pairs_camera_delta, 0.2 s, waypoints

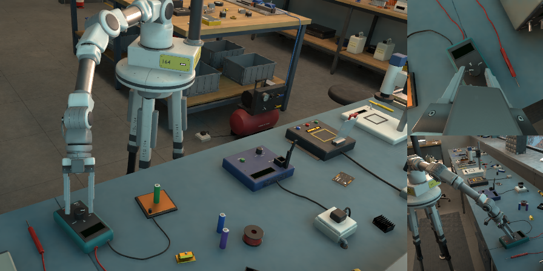R -334 198 1029, 2 100 -4, -97 1 -23, 48. Camera 783, 11 -86 -50

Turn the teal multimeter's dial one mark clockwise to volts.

position x=+0 y=+4 z=+1 rotation rx=-0.8 ry=+0.1 rz=+0.1
